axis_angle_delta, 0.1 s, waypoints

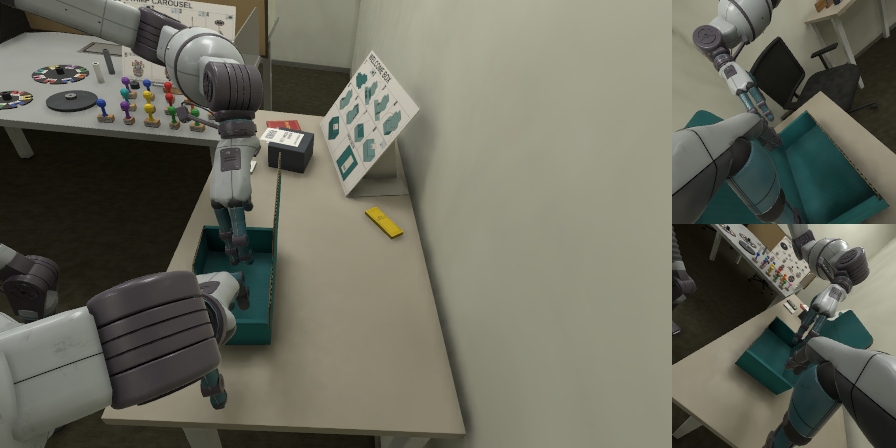R 738 -300 891, 17 1 -99, -5 100 0, 119, tips 21 -14 152, 30 129 154, 6 130 154. L 722 -60 891, 18 1 -98, -5 100 0, 119, tips 21 14 151, 30 -129 154, 6 -131 155. Base. Camera 836 -572 1384, 9 74 -67, 99 -2 11

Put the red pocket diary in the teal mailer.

right position: -0.7 -0.2 0.0; rotation: 0.27 0.96 0.03 0.9; gripper: 11.6; thumb: 0.0 0.5 0.1; index: 0.0 -0.2 0.1; middle: 0.0 -0.2 0.0
left position: -1.2 6.5 1.7; rotation: -0.12 0.76 0.64 0.5; gripper: 11.5; thumb: 0.0 -0.4 0.2; index: 0.0 0.3 0.1; middle: 0.0 0.4 0.0
